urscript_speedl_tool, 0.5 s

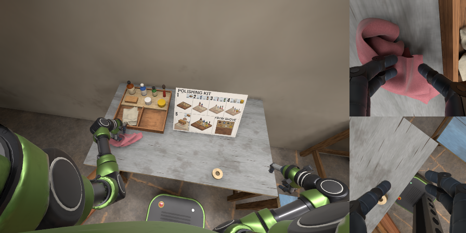R 467 758 140, 5 99 12, 50 8 -86, 53, tips 0 -36 146, 12 35 147, -12 35 147. L -345 933 438, 0 100 0, 46 0 89, 32, tips 0 25 145, 12 -24 147, -12 -24 147. Base. Camera 977, 0 85 53, 100 0 0

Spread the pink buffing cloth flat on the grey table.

speedl(in_tool([0.000, 0.000, 0.000, 0.00, 0.00, 0.00]), a=5) # right
rq_move(147) # right
set_thumb([0.000, 0.000, 0.000]) # right
set_index([0.000, 0.000, 0.000]) # right
set_middle([0.000, 0.000, 0.000]) # right
speedl(in_tool([0.000, -0.001, 0.015, 0.00, 0.00, 0.00]), a=5) # left
rq_move(200) # left
set_thumb([0.000, -0.009, 0.000]) # left
set_index([0.000, 0.009, 0.001]) # left
set_middle([0.000, 0.010, 0.001]) # left
set_base([0.000, 0.000, 0.000])
